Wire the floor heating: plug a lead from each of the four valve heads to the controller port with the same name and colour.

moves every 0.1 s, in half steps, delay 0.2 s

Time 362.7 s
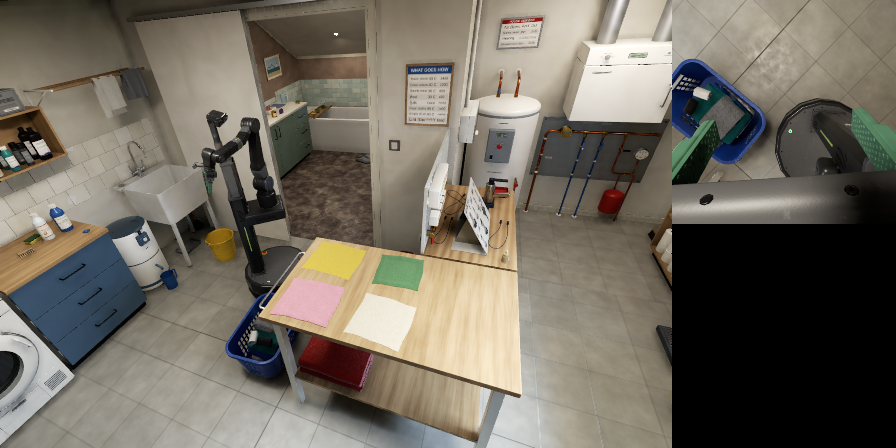C534 R265736721472595486455500589110e333662803

B435501544
R500500500 B432501547
B430501548
B429501549
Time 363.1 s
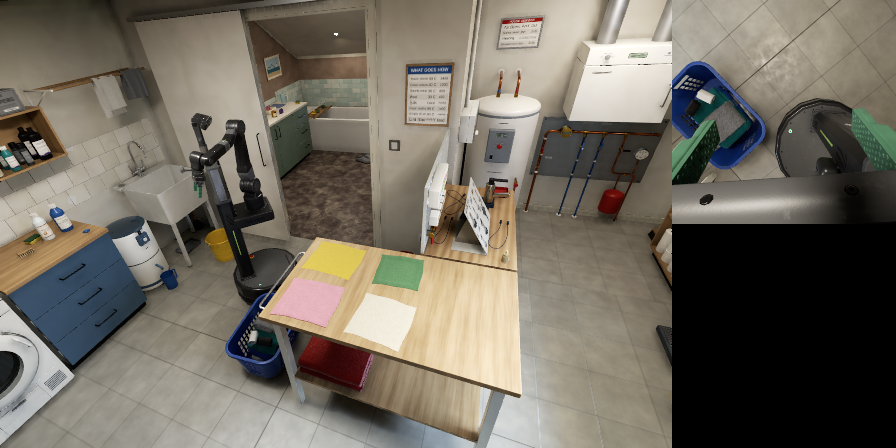C534 R250735708474595483445500583110e308662798

B428501549
B429502549
B431502548
B435501546
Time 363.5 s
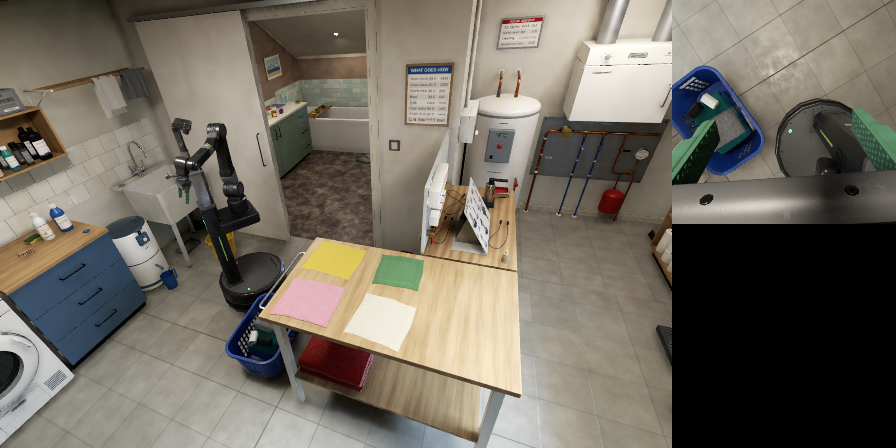C534 R234736690477595479433500574110e278662787

B439501543
B443501539
B448502535
B455502531
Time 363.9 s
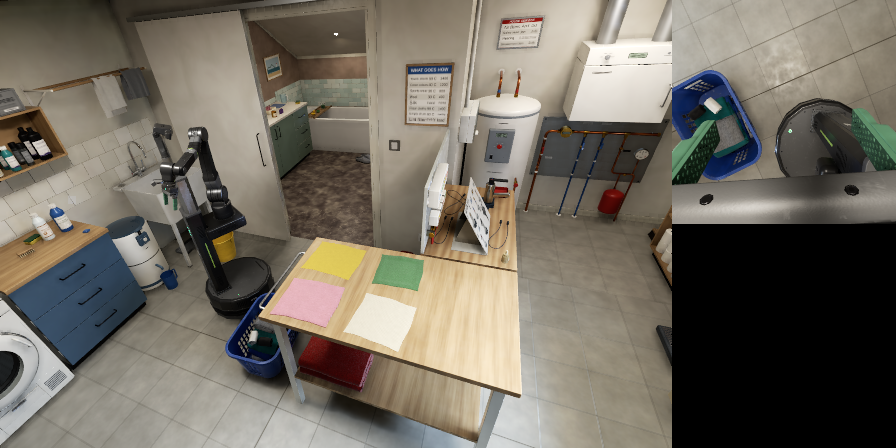C534 R222736672480595476423500564110e252662774

B463501526
B470501521
B478501515
B487501509
